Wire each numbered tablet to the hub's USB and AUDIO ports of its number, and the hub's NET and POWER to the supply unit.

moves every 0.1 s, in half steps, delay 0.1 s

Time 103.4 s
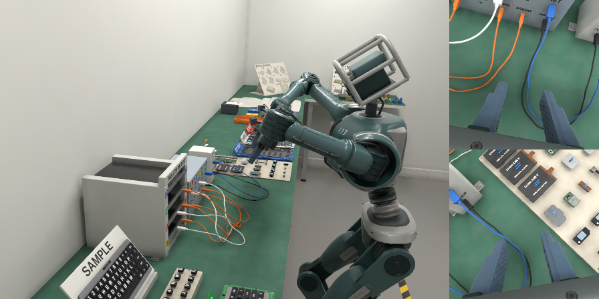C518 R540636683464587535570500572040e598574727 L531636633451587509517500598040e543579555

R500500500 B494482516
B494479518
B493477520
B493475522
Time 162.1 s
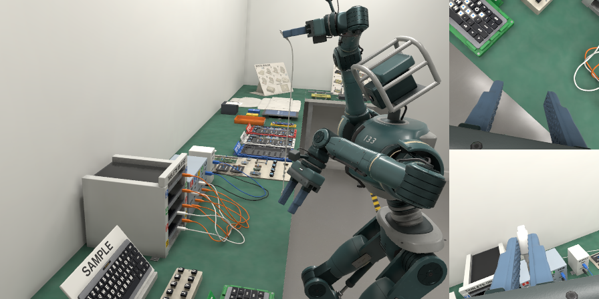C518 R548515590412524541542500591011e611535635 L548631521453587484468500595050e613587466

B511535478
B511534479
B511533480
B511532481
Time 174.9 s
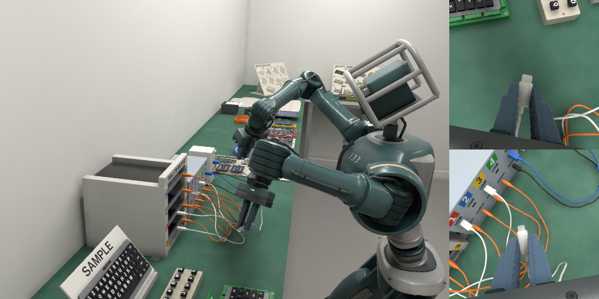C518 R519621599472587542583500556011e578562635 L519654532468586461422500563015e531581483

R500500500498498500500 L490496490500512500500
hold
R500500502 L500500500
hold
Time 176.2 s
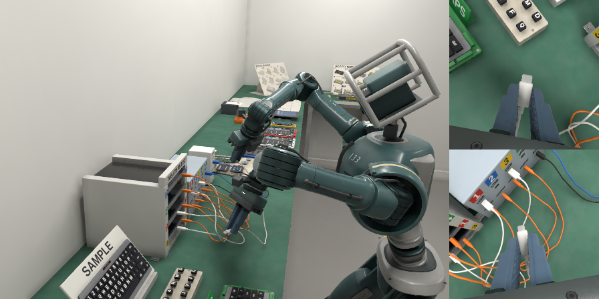C518 R513620588467587538576500565011e573562628 L510651522456587476451500587015e534580464

R450496403500470500500e467506427 L470490469500534500500
R447496408500472500500 L472492468500534500500
R441500419500472500500 L472492468500536500500
R431504433500472502500 L470490469500536500500
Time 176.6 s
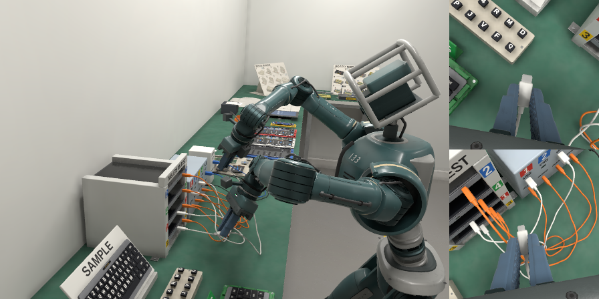C518 R502619567461587531560499580011e565564612 L504649515451587488476500597015e540581450

R422512453498472502500 L472490468500536500500
R418522472498472502500 L472490468500536500500
R426540485500472502500 L475492472500532500500
R442558492500472502500 L480494477498526500500e525506469
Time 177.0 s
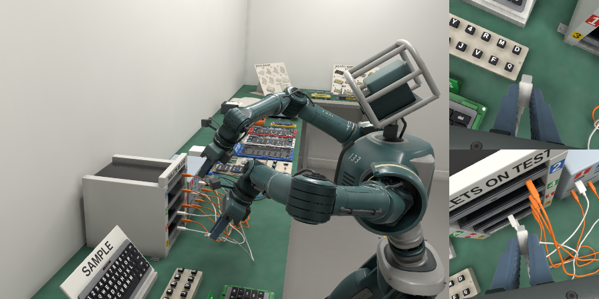C518 R486622556455587521542500591011e559572601 L497647507450586502503499600015e548585436

R461568499500474500500 L485494484498518500500
R478570504500478500500 L490496490500512500500
R491556504500484500500
R494534501500490500500 L500500498
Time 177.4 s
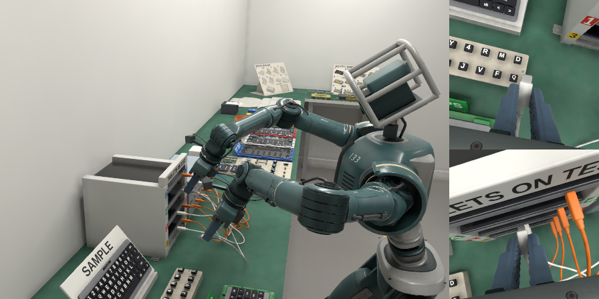C518 R477636555451587512524500597011e555581601 L494646504451586509519500598015e552586431

R498514500
R500506502
hold
R500500500
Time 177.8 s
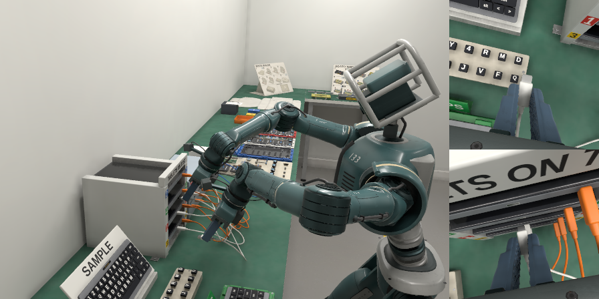C518 R476641555451586510520500598011e555584603 L494646503451586510519500598015e552586431

hold
R498498502500500502500
R493498505499498504500 L500500500500502498500
R489500506499498504500
R485502505 L500500500500500500500
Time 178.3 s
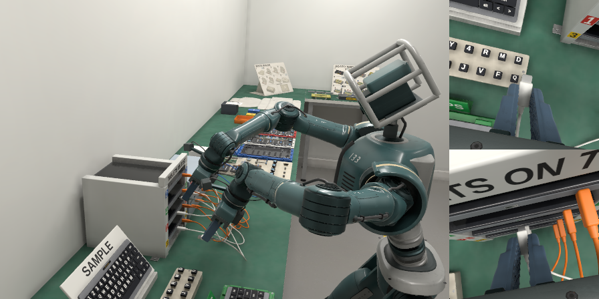C518 R475640555449586510519500598011e555584603 L494646503451587510520500598015e552586431

R481500506
R479500506500502502500 L500500500
R473500507
R471500507
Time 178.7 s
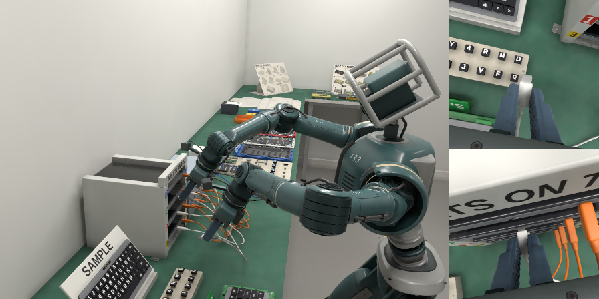C518 R473640556449586510519500598011e554585602 L494646503451587510520500598015e552586431

R475500507
R477502508
R489500504
R500500502499500504500
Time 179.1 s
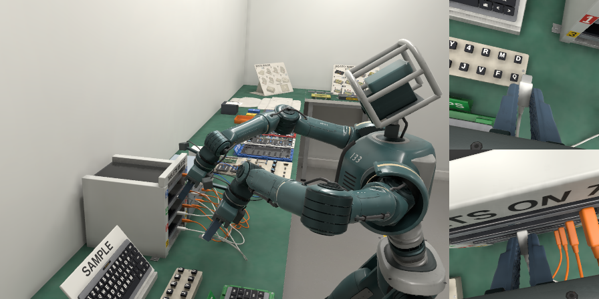C518 R472640556451586510520500598011e554586601 L494646503451587510520500598015e552586431

R502500502
hold
hold
R502500502502500500510
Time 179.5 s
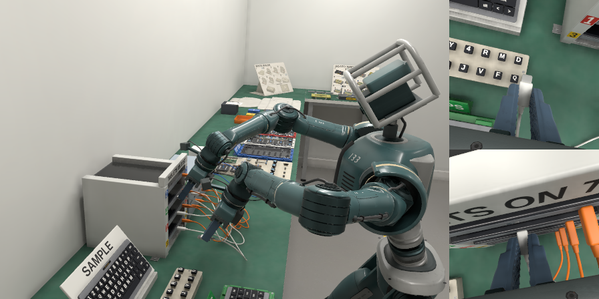C518 R472640556449586509519501598011e554585603 L494646503451587510520500598015e552586431

R502500502502500500509
hold
R500500498
R500498498
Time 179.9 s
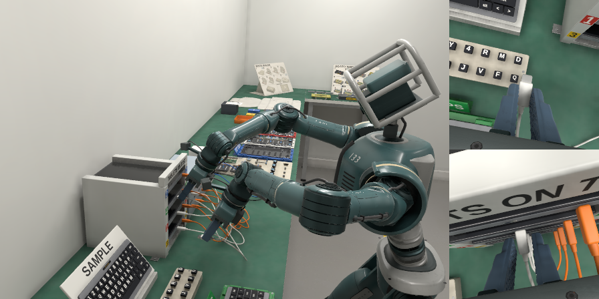C518 R473640556449586510520500598020e554585603 L494646503451587510520500598015e552586431

R506492499 L501502506
R514484499 L501502514
R533478500 L503504528
R553476501 L503504540
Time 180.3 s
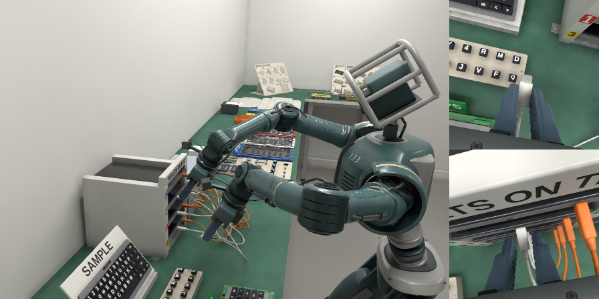C518 R474639556449586510520500598020e555584603 L494646505451587510519500598015e551586432

R572478507 L503506552
R586484515500500498500 L505508562
R585496530e531464557 L506510570
R574510548e531474561 L505510574e463484568
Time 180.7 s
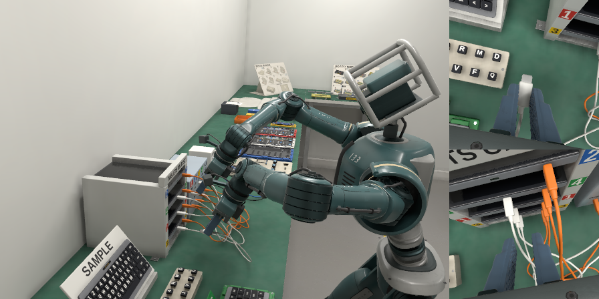C518 R489634558449585510519501598020e559575613 L495648516451587510519500598015e544584441

R555524569499502496500e531492572 L505510572
R539530582e532504576 L504508566
R529532584 L504508556
R522528575502500498500 L504506544
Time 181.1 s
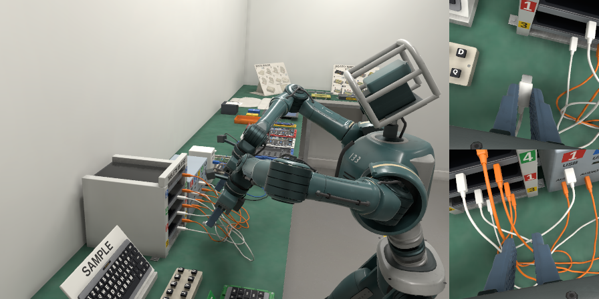C518 R502638571450586509520501598020e566573628 L495650532451587510519500598015e537582455

R514522554 L503504530
R510514533 L501502518
R505508515 L499502508
L500500502
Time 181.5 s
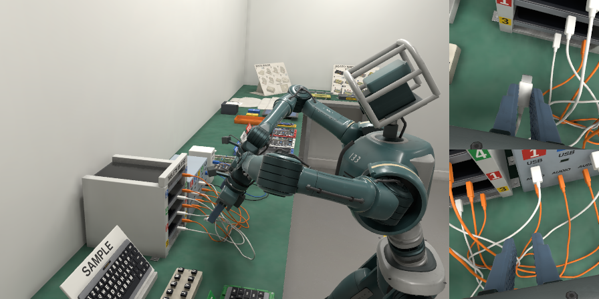C518 R505643584451586510520500598020e572575639 L496651539451587510519500598015e534582462

hold
hold
hold
B500498500
B500495500
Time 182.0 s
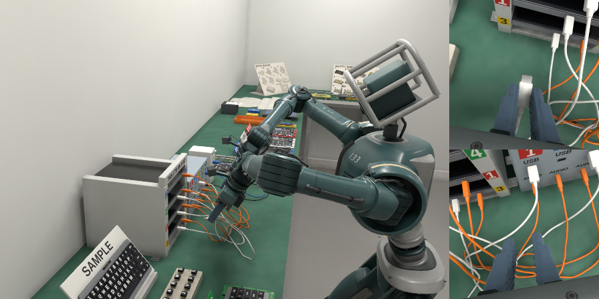C518 R506643585451586510520500598020e572575639 L496651539451587510520500598015e534582463

B500492500
B499488501
B499485501
B499482501
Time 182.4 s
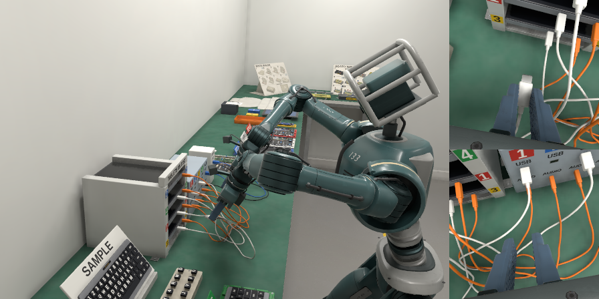C518 R506643588451587510520500598020e572575642 L497651543451587510519500598015e535582466

B499479500
B499475501
B499473501
R500500502 B499471501
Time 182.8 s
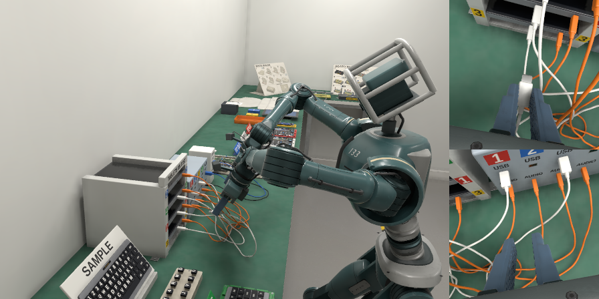C518 R509643598451586510519500598020e575575651 L500651552451587510519500598015e537582474

B499469501
B499467501
B499465501
B498464501
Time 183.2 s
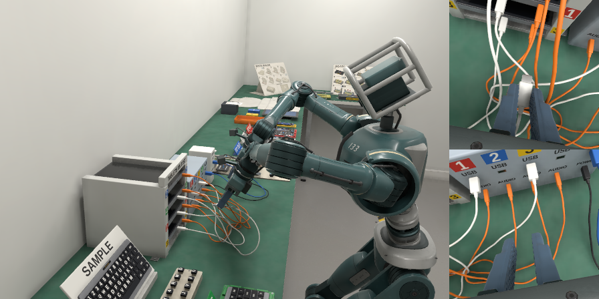C518 R512643611451586510519500598020e578575664 L503651565451587510519500598015e541582487

B498463501
B499462501
B499462502
B498462502
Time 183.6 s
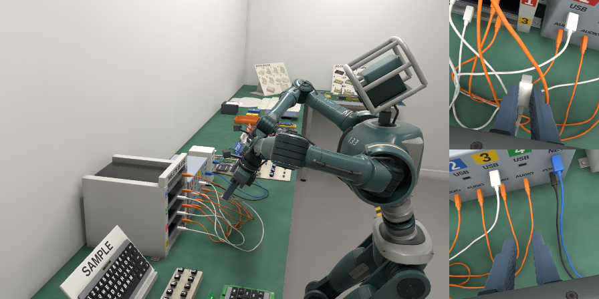C518 R516643627451586510519500598020e581575680 L507651581451587509519500598015e545582503

B498462501
B499462501
B499463501
B499464501
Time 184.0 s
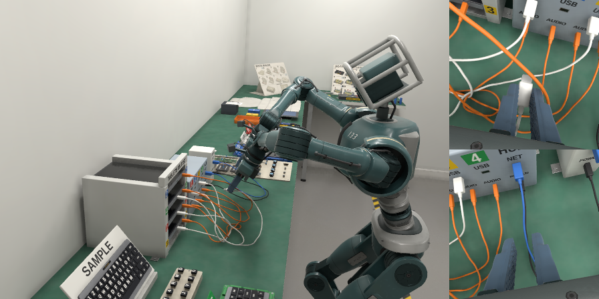C518 R520643643451586509518500598020e585575696 L511651597451587509518500598015e550582519

B498466501
B498468501
B499469501
B499471501
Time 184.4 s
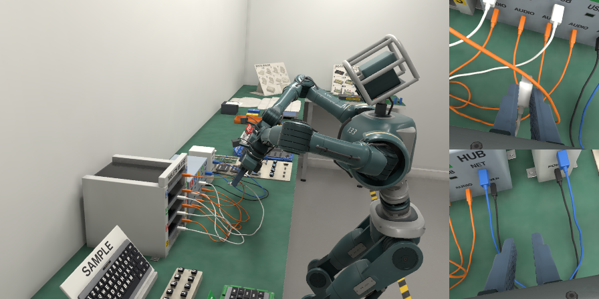C518 R524643657451586509518500598020e588575711 L515651611451587509518500598015e554582533

B499474501
B499477501
B499480501
B499483501
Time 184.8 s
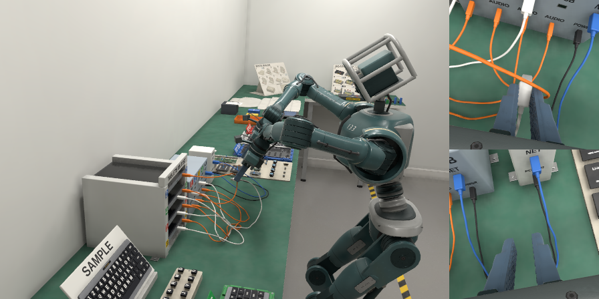C518 R526643667451586509518500598020e591575722 L517651621451587509518500598015e557582545

B500486501
B500489500
B500492500
hold
